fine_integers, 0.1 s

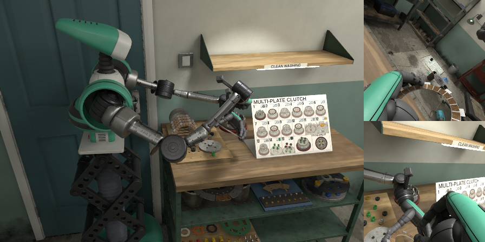R 552 -118 294, -18 42 -89, 70 70 18, 5, tips 15 33 125, 16 61 126, 6 44 74, -10 40 66, -22 39 60. L 557 -94 171, -61 -74 -28, -80 58 19, 96, tips 15 19 119, 21 -105 124, 4 -115 121, -13 -118 115, -28 -104 102. Base. Camera 143 -1204 801, 15 88 -44, 99 -17 0
55240,-11808,29390,-10078,-25811,-4709,491,1530,3255,12454,1572,6115,12575,632,4377,7420,-1012,3997,6623,-2166,3871,5966,55738,-9360,17100,9752,-16118,4736,9600,1478,1918,11935,2080,-10530,12350,433,-11486,12147,-1319,-11783,11490,-2787,-10361,10242,0,0,0

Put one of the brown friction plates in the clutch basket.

55231,-11818,29408,-10077,-25810,-4713,499,1520,3242,12456,1564,6103,12570,627,4335,7384,-1020,4017,6565,-2141,3867,5962,54685,-8655,13802,11591,-17536,2313,9600,1263,1552,12042,2089,-10591,12352,418,-10884,12261,-1220,-11260,11679,-2787,-10366,10239,1,6,2
